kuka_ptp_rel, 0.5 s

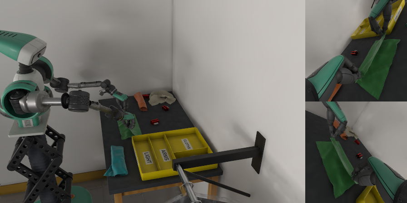R joints 101 25 -132 93 29 -18 85, 539 -8 78, 13 13 -98, 77 61 18, 0, tips 15 42 125, 22 54 126, 4 53 126, -13 47 122, -27 49 109. L joints 22 42 -25 99 52 -52 -9, 537 207 79, 15 -8 -98, -84 52 -17, 0, tips 15 -42 125, 21 -49 125, 4 -50 127, -12 -47 122, -27 -49 109. Torso joints 344. Base. Camera 419 -1562 1069, 16 87 -47, 98 -19 -3

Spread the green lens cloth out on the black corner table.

R: PTP_REL {A1 -1.20, A2 -2.25, A3 -1.21, A4 -1.18, A5 6.73, A6 -0.88, A7 -5.25}
L: PTP_REL {A1 -0.28, A2 0.05, A3 -1.80, A4 -1.08, A5 0.36, A6 -1.42, A7 -1.58}
SET_torso({t1 1.1})
